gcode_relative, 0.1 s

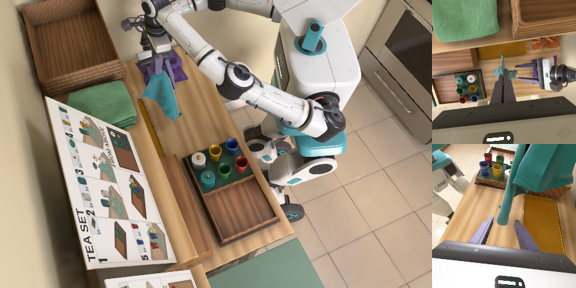R 551 -101 135, -26 62 -74, 92 39 0, 61. L 558 -15 345, 10 3 -99, 35 -94 1, 2. Base. Camera 435 778 1230, -5 -49 -87, -100 6 3

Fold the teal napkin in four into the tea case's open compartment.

T1 G91 G1 X-1.3 Y3.5 Z-2.2 A0.0 B0.0 C0.4 S60.8
T2 G91 G1 X0.0 Y0.0 Z0.0 A0.0 B0.0 C0.0 S0.0
